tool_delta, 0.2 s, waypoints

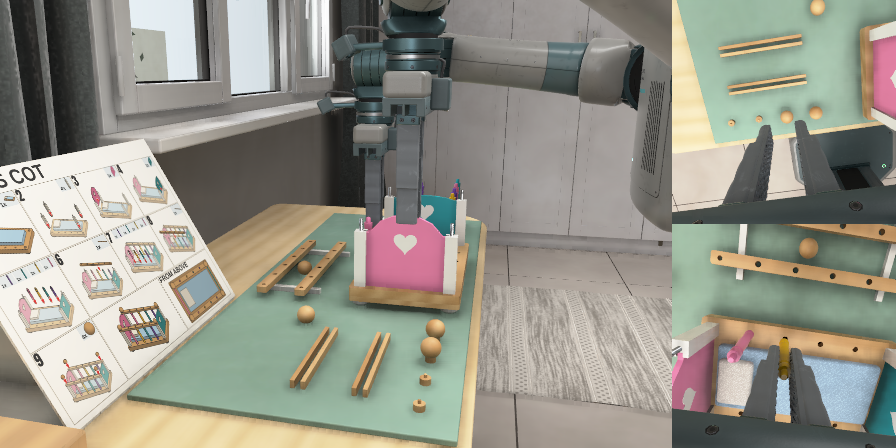R 65 251 1027, 0 100 0, 25 0 97, 12. L 89 167 729, 0 100 0, 25 0 97, 26. Base. Camera 374, 0 24 97, 100 0 0

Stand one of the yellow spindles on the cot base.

R499501500500500500488 L500501500500500500500 B500501500
